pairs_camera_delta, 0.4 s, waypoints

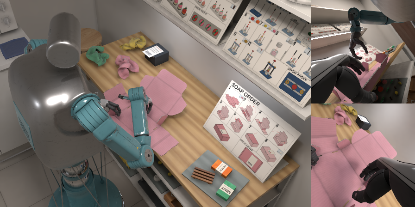R -62 52 1689, -9 77 63, 49 -51 70, 42, tips 15 19 125, 21 75 126, 4 76 125. L -227 68 1764, 58 73 37, -79 39 46, 63, tips 15 -8 124, 21 -86 125, 4 -86 125. Base. Camera 2170, 2 -70 -72

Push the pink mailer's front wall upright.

R: position x=-1 y=+11 z=+9 rotation rx=+2.7 ry=+1.6 rz=-0.8 grip=-2 thumb thumb_x=+0 thumb_y=+2 thumb_z=+0 index index_x=+0 index_y=-2 index_z=+0 middle middle_x=+0 middle_y=-1 middle_z=+0 | L: position x=+2 y=+0 z=-3 rotation rx=+0.0 ry=-1.1 rz=-1.1 grip=-1 thumb thumb_x=+0 thumb_y=+0 thumb_z=+0 index index_x=+0 index_y=+0 index_z=+0 middle middle_x=+0 middle_y=-1 middle_z=+0 | base forward=+0 left=+0 turn_left=+0.0
